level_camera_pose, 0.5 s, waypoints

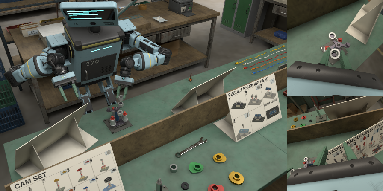R -365 794 1040, 39 70 -59, -84 0 -55, 50. L -135 949 1250, -18 76 -62, -96 -1 27, 30. Base. Camera 1130, 0 60 80, 100 0 0
R409698510539570441416500445050 L466737563482576438404499527030 B500500500

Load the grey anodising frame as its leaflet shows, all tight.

R409699510539570440416500445050 L448743551469576443412500547000
